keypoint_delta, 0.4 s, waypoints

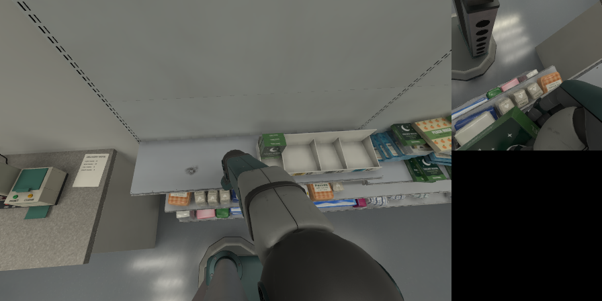R 59 673 218, 54 78 32, -75 61 -25, 17, tips 15 31 124, 21 62 125, 5 64 125. Base. Head 90 62. Camera 890, 0 88 47, 100 0 0

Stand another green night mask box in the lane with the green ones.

R485465547498520399518500428t503522492i499486495m500492497 B500500500 E499500
